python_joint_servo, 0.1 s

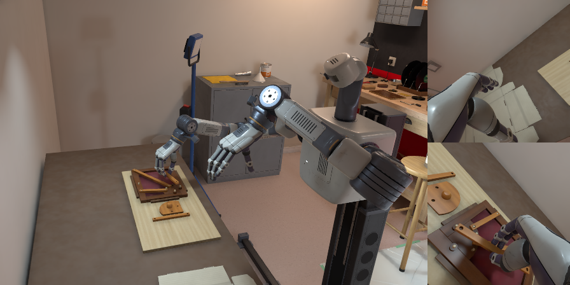R joints 31 59 -19 98 63 -71 3, 576 -402 925, 0 -1 -100, 97 25 0, 11, tips 15 32 125, 24 58 125, 7 58 125, -10 41 63, -21 39 57. L joints 116 43 -82 110 -98 93 -114, 519 141 1193, 0 0 -100, -100 0 0, 96, tips 15 12 123, 21 -106 124, 4 -106 125, -13 -107 122, -28 -104 102. Torso joints 673. Base. Camera 893 979 1651, -33 -86 -38, -94 34 4
right.servo_j([0.549, 1.031, -0.332, 1.706, 1.091, -1.247, 0.049])
right.gripper.move(0.011)
right.move_thumb(0.015, 0.032, 0.125)
right.move_index(0.024, 0.058, 0.125)
right.move_middle(0.007, 0.058, 0.125)
right.move_ring(-0.010, 0.041, 0.063)
right.move_little(-0.021, 0.039, 0.057)
left.servo_j([2.019, 0.745, -1.434, 1.917, -1.707, 1.620, -1.982])
left.gripper.move(0.096)
left.move_thumb(0.015, 0.012, 0.123)
left.move_index(0.021, -0.106, 0.124)
left.move_middle(0.004, -0.106, 0.125)
left.move_ring(-0.013, -0.107, 0.122)
left.move_little(-0.028, -0.104, 0.102)
torso.move(0.673)
base.move(0.000, 0.000, 0.000)

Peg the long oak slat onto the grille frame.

right.servo_j([0.492, 1.080, -0.284, 1.659, 1.122, -1.202, 0.036])
right.gripper.move(0.000)
right.move_thumb(0.015, 0.036, 0.124)
right.move_index(0.023, 0.057, 0.125)
right.move_middle(0.006, 0.055, 0.124)
left.servo_j([2.018, 0.746, -1.435, 1.916, -1.707, 1.620, -1.984])
